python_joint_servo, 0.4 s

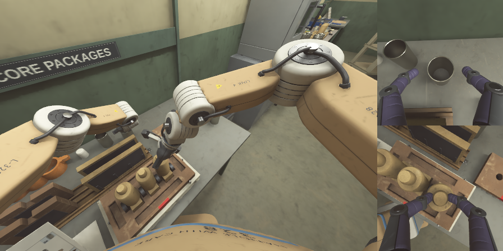R joints 101 -5 -104 98 -53 -6 -145, 343 87 248, 16 39 -91, 93 -36 1, 23, tips 0 -20 145, 0 20 146. L joints 80 3 -131 39 -52 -22 -92, 621 331 133, 54 46 -71, 65 -76 0, 81, tips 0 49 146, 0 -49 147. Torso joints 580. Base. Camera 98 -5 688, 67 -6 -74, -8 -100 0
right.servo_j([1.766, -0.096, -1.814, 1.707, -0.933, -0.107, -2.538])
right.gripper.move(0.023)
right.move_thumb(0.000, -0.020, 0.145)
right.move_index(0.000, 0.020, 0.146)
left.servo_j([1.404, 0.054, -2.281, 0.681, -0.904, -0.379, -1.612])
left.gripper.move(0.081)
left.move_thumb(0.000, 0.049, 0.146)
left.move_index(0.000, -0.049, 0.147)
torso.move(0.580)
base.move(0.000, 0.000, 0.000)

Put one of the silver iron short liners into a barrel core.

right.servo_j([1.743, -0.099, -1.833, 1.703, -0.920, -0.133, -2.546])
right.gripper.move(0.008)
right.move_thumb(0.000, 0.008, 0.132)
right.move_index(0.000, -0.021, 0.121)
left.move_index(0.000, -0.048, 0.147)
